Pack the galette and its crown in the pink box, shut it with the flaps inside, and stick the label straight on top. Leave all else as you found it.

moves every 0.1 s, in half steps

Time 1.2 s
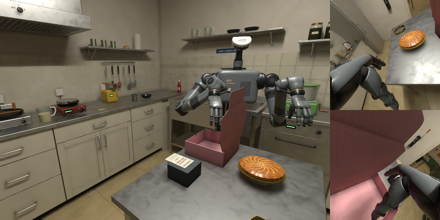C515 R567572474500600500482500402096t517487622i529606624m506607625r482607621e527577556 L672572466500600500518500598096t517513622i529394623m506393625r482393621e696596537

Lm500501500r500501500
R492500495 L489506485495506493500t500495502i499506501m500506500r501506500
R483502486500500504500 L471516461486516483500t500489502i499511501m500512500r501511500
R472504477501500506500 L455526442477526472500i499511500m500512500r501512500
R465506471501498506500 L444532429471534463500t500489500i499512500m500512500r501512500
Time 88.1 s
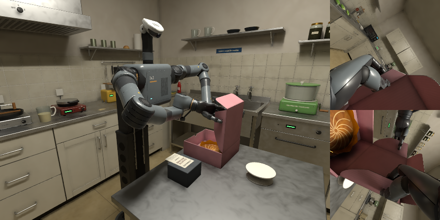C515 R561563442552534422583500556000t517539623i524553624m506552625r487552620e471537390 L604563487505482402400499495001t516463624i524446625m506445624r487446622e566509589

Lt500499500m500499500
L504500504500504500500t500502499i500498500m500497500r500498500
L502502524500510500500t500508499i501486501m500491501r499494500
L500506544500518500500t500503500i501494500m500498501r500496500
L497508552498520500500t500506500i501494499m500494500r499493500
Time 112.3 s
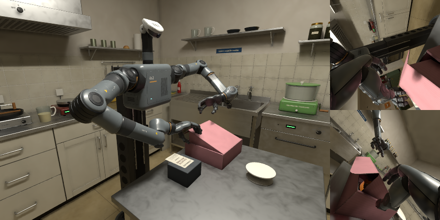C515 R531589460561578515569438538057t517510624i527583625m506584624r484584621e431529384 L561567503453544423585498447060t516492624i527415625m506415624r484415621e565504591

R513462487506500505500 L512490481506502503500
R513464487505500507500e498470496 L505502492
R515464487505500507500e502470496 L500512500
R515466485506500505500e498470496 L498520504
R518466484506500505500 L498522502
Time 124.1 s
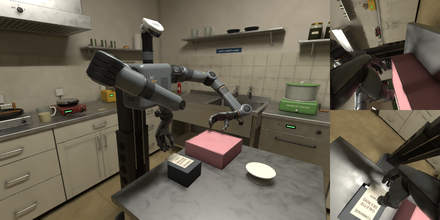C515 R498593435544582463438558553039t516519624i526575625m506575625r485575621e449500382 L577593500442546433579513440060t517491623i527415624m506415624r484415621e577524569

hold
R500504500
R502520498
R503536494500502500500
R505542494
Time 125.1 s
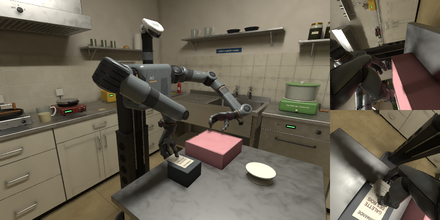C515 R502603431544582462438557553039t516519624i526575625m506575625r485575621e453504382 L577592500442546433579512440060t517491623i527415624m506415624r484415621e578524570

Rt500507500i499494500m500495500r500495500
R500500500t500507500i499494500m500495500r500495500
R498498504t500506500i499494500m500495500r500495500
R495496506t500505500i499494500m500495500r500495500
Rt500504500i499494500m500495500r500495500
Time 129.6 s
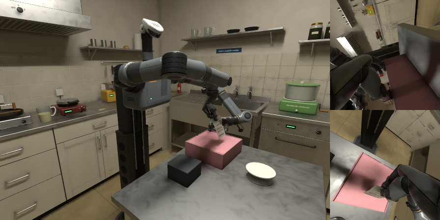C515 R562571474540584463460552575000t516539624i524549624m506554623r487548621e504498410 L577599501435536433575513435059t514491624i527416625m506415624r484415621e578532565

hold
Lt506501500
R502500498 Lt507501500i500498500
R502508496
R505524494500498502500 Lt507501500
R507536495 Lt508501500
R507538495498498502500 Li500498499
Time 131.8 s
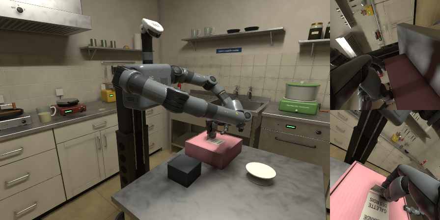C515 R559595477491599510447487584000t516538624i524550625m506554624r487548621e506532416 L577599501436536432575511435061t516492623i527414625m506415624r484415621e578531565

R507510507t500499500i500503501m500502500r500502500 Lt512501501
R507512509t501502500i500502501m500501500r500501500
R505514511t501502499i500504501m500501500r500501500 L500512502504500502500
R503518510t501498499i501510502m500505500r500505500
R503520508t501491499i502519501m500511501r498517501
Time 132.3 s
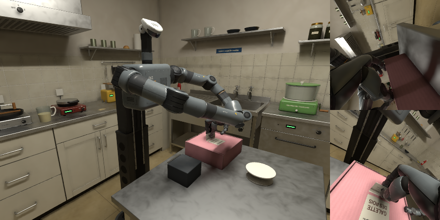C515 R559597479492599510447487584001t516536624i524551624m506556624r487551621e506533417 L577599501436536432575510435062t517493624i527415625m506415624r484415621e577531565

R505516507t501490499i502520500m500509501r499514500 Lt504496500i500501500m500501500
R508508505t500495500i502517498m500504501r499508499 Lt502490500i500505500m500503500
Ri501509497r500502499 Lt502483499i499508500m500505500
Rt499500501 Li499509499m500503500
Rt500502500i500502501m500498499r500498500 Lt502493500i500507500
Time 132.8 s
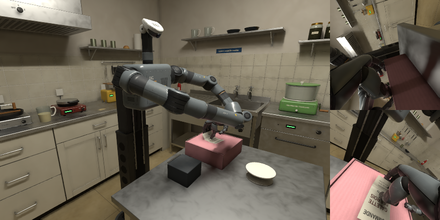C515 R559598480492599509447488584021t517531623i526571622m506565625r486564621e506533418 L577599501436536432575513435046t516481623i527416625m506419624r484415621e577532565

R500502498500498500500t500507498i500497501m500496498 L500508498t501503500i500503500m500498500
R500502498502494500500t501512496i499491500m500496498 Lt501506500i500501500
R502502498502492500500t501509497 Lt501508500m500497500
R500500498500490500500 Li500499500
R500500498500488500500t500502500i500498500r500499500 Lt502507501
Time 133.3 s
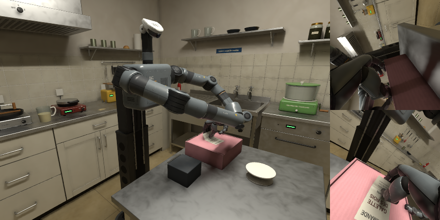C515 R559599480492599510442488581004t518541620i525564623m506560623r486562621e507533419 L576599501435536433575513435050t515483623i527417625m506416624r484415621e577532565

R500502498500490502500t499487504i500503502m500505502r500501500 Lt502506501
Rt499487504i500501502r500503500
Ri500500501 Lt502505500
R500502498t499493501m500501500 L500500498500500500500
Rt499494501i500499500
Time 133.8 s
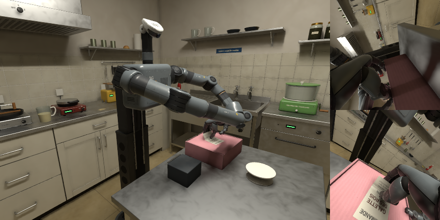C515 R559598480491599509439487578016t518533623i525564625m506565625r486565621e508533421 L576599501435536433575513435054t515487623i527416625m506416624r484415621e578532565

Rt499494501
Rt499494501
hold
Lm500499500
R500504498500498500500i500501500 Li500499500
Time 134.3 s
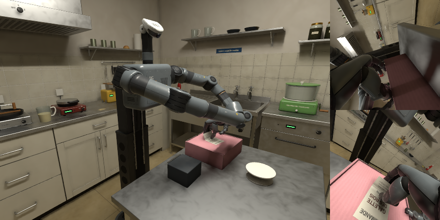C515 R559598480491599509439487578019t517529623i525563625m506565625r486565621e508533421 L576599501435535433575513435056t515488623i527416625m506415624r484415621e578532565

hold
R500502498500498500500
hold
hold
R498498504493506491500 Lt502503500
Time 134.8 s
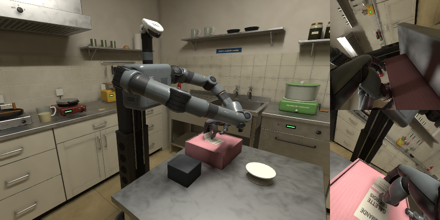C515 R559599480491599508438489578021t517528624i525564625m506565625r486565621e508533421 L576599501435535433575513435056t515488623i527416625m506415624r484415621e578532565

R495494506485512485500 L502504500
R493492505482518482500t500501500 L500504500
R491490507478520480500t500504500i500498500m500497500r500498500 L500504500
R491490509476520478500t500507500i500495500m500495500r500495500 L500506500
R493492509478520478500t500506500m500495500
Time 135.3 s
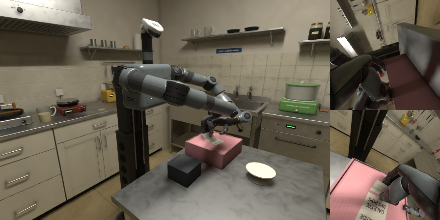C515 R557596481510599487453517587014t516531624i525561625m506561625r486562621e506524413 L577599501435535432575513435056t515488623i527416625m506415624r484415621e577532565

R495494508482518482500t500506500i500495500m500495500r500495500
R495496506485516485500t500506500i500495500m500495500r500495500
R498498504491510489500t500506500i500495500m500495500r500495500
R498500502494504495500t500506500i499495500m500495500r500495500
Rt500503500i500498500m500499500r501494500
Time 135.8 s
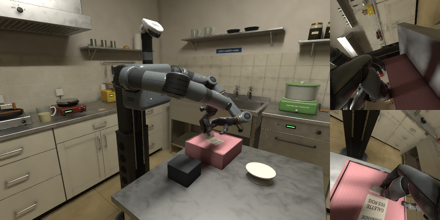C515 R556595482518595475465530588000t516538624i524554625m506555625r487554621e506517412 L577599501435535432575513435056t515488623i527416625m506415624r484415621e577532565

Rt501506498i500498499m500499499
Rt502510496i500496498m500497498
Rt502512495i500495497m500495497
hold
R502500502500502500500t502511496i500495498m500493497r500498500
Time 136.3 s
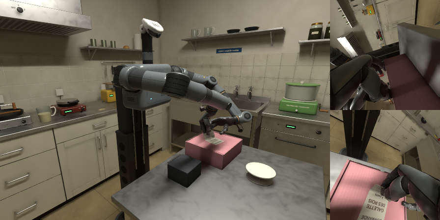C515 R556596482518595475464530588000t516541623i524552623m506556625r487550621e506517412 L577599501435535432575513435056t515488623i527416625m506415624r484415621e577532565

hold
R502500500
hold
R502496498
R504492496
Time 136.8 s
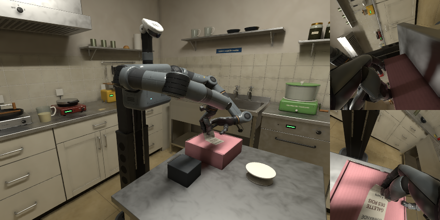C515 R556595482518595475465530589000t516541623i524552623m506556625r487549621e506516412 L577599501435535432575513435056t515488623i527416625m506415624r484415621e577532565

R505490494
R505492494
R505492494
R507490495
R507490495
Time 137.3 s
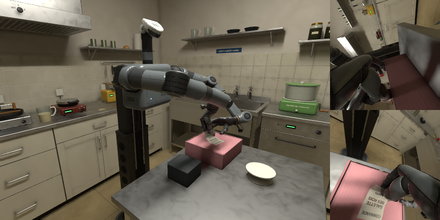C515 R557592481518595475465530589000t516541623i524552623m506556625r487549621e506515411 L577599501435535432575513435056t515488623i527416625m506415624r484415621e577532565

R505492494
R505492494
R505492494
R505492494
R505492494
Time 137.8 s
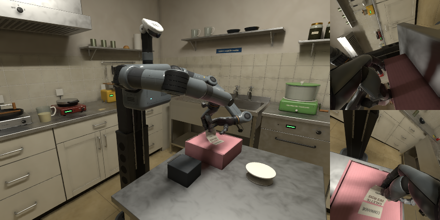C515 R558589479518595475465530589000t516541623i524552623m506556625r487549621e505514410 L577599501435535432575513435056t515488623i527416625m506415624r484415621e577532565

R504496496
hold
hold
R504492496
R507484493
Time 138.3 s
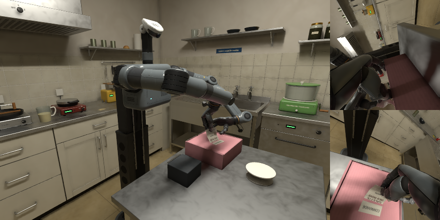C515 R559588478518595475465530589000t516541623i524552623m506555625r487549621e505513410 L577599501435535432575513435056t515488623i527416625m506415624r484415621e577532565

R509478489
R509472489
R509466489
R509468487
R511470485
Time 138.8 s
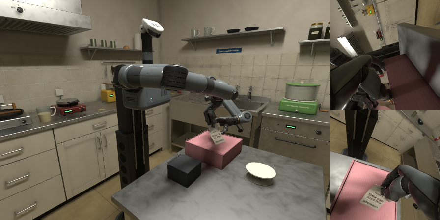C515 R561580475518595475465530589000t517541623i524553624m506554624r487549621e504510409 L577599501435535433575513435056t514488623i527416625m506415624r484415621e577532565

R511472487
R509472491
R505472492
R504480496
R502488498
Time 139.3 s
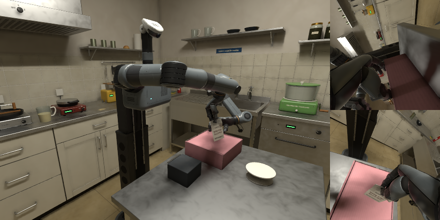C515 R563573473518595475465530589000t517541623i524553624m506554624r487549621e503506408 L577599501435535433575513435056t514488623i527416625m506415624r484415621e577532565

R502494498
R502498498
hold
hold
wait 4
R497506506490496495500
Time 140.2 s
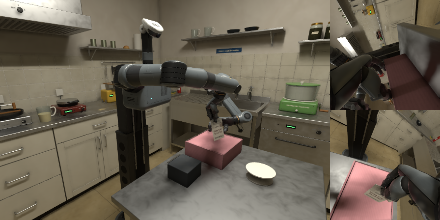C515 R563572473518595475465530589000t517541623i524553624m506554624r487549621e503506408 L577599501435535433575513435056t514488623i527416625m506415624r484415621e577532565

R493510513479492488500
R490514521472488481500
R488520525466484479500
R484526523462484478500
R484528521462486476500
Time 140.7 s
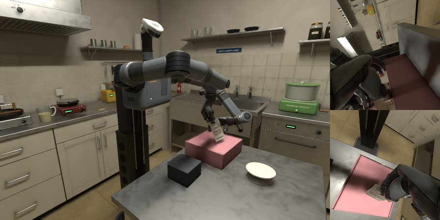C515 R560577477537580453463559571000t517541623i524553624m506554624r487549621e508497417 L577599501435535433575513435056t514488623i527415625m506415624r484415621e577532565

R484532517462484476500
R487534513462484476500
R489534511466486479500
R489530507471488483500t501510497i499494498
R494522503481492488500
